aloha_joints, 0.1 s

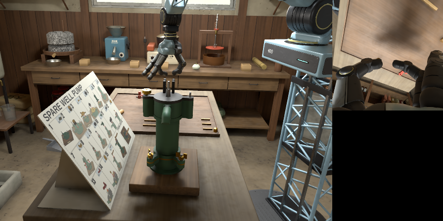R joints -7 52 -52 116 60 46 -92, 548 -312 1046, -1 1 -100, 99 17 -1, 24, tips 0 -25 158, 30 116 165, 0 22 160, -30 123 158. Torso joints 706. Base. Camera 859 985 1392, -21 -90 -37, -98 21 2
[-0.130, 0.905, -0.907, 2.026, 1.054, 0.794, -1.604, 0.16, 0.000, -0.025, 0.158, 0.030, 0.116, 0.165, 0.000, 0.022, 0.160, -0.030, 0.123, 0.158, 0.706, 0.000, 0.000, 0.000]

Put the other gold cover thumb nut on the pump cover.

[-0.017, 0.965, -0.880, 1.991, 1.117, 0.779, -1.645, 0.16, 0.000, -0.025, 0.157, 0.030, 0.121, 0.160, 0.000, 0.022, 0.160, -0.030, 0.125, 0.157, 0.707, 0.000, 0.000, 0.000]
